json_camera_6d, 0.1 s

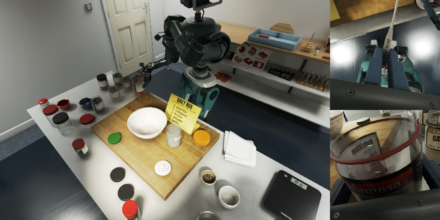R -198 -183 1295, -38 75 -55, -92 -23 32, 91. L 11 -310 1080, -14 77 62, -32 -63 71, 10. Base. Camera 809, -4 -74 -67
{"right": {"position": [-0.198, -0.183, 1.295], "rotation": [-0.109, -0.623, -0.775, -0.919, -0.234, 0.318], "gripper": 0.091}, "left": {"position": [0.011, -0.310, 1.080], "rotation": [-0.937, 0.106, -0.333, -0.322, -0.630, 0.707], "gripper": 0.010}, "base": [0.000, 0.000, 0.000]}

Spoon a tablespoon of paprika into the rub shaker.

{"right": {"position": [-0.199, -0.189, 1.286], "rotation": [-0.109, -0.623, -0.775, -0.919, -0.235, 0.318], "gripper": 0.081}, "left": {"position": [0.011, -0.310, 1.080], "rotation": [-0.937, 0.105, -0.334, -0.322, -0.630, 0.707], "gripper": 0.000}, "base": [0.000, 0.000, 0.000]}
